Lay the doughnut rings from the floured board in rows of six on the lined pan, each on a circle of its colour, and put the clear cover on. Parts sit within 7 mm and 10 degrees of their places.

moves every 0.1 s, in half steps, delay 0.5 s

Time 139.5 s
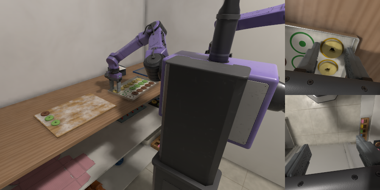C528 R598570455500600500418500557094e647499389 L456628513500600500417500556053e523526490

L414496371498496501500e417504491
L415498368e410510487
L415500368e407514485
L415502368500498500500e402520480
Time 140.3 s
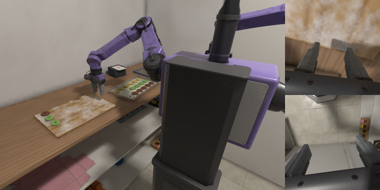C528 R598570455500600500418500557094e647500389 L434620480500600500416500554053e506522487

L415506368e401552456
L413506369
L415508373501498502500
L422508383
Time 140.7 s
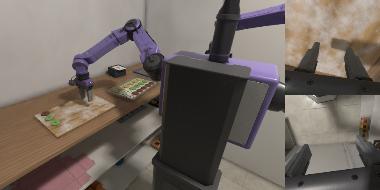C528 R598570455500600500418500557094e647499389 L420620460501600500416500554053e490525483

L434508397
L448506421498498501500
L465504444498498501500
L477502469
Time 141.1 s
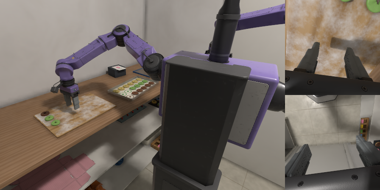C528 R598570455500600500418500557094e647499389 L407621440501600500415501552053e475532477

hold
hold
L499498498
hold
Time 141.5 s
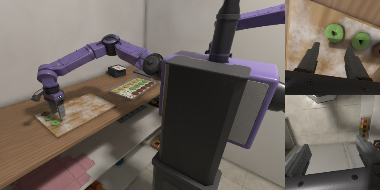C528 R598570455500600500418500557094e647499389 L396622424501600501414500552053e462543469

hold
hold
hold
L502522499
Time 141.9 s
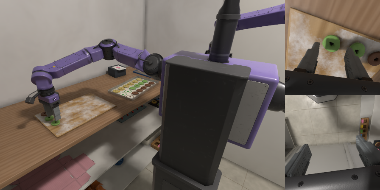C528 R598570455500600500418500557094e647499389 L393622420500600500414500551053e460547466

L504542498
L506552499
L502546499
L503534501
L500522500
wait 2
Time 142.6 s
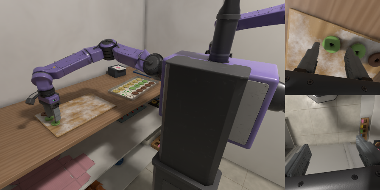C528 R598570455500600500418500557094e647499389 L393624420500600500414500551053e460547466

hold
L502500499500500500483
hold
hold
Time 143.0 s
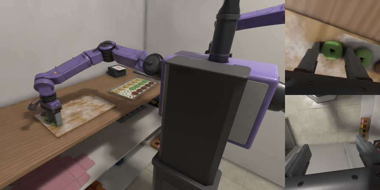C528 R598570455500600500418500557094e647499389 L394630420500600500414500551053e459549465

hold
L500496500
L502482504
L507462510
